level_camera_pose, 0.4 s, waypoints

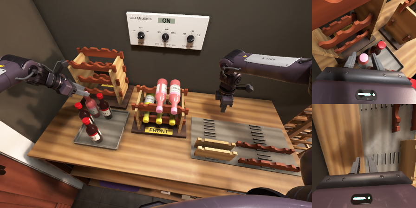R 350 597 469, 18 98 -3, -18 0 -98, 23. L -360 515 511, 44 81 39, 66 0 -75, 47. Base. Head -12 50. Camera 724, 0 77 64, 100 0 0
R587649367518598497482500402023 L410629378544581539566500425047 B500500500 E500500

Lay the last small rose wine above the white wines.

L410635378544581539566500425047 E501500
